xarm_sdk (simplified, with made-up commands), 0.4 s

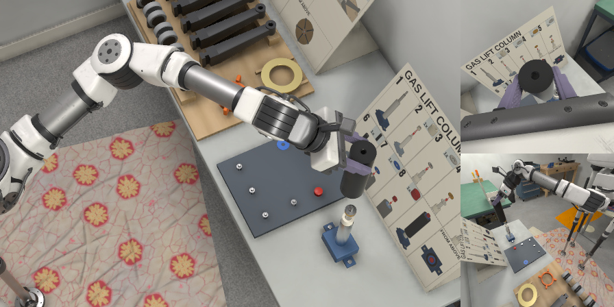R 853 -397 383, 62 -43 -65, -56 -83 0, 49. Base. Camera 285 -809 1682, 25 38 -89, 82 -57 -1
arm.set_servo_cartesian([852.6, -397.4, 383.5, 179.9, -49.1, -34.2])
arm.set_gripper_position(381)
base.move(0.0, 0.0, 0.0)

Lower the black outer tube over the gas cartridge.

arm.set_servo_cartesian([829.4, -426.7, 374.5, 179.9, -49.0, -35.9])
arm.set_gripper_position(304)
base.move(0.1, -0.1, 0.0)
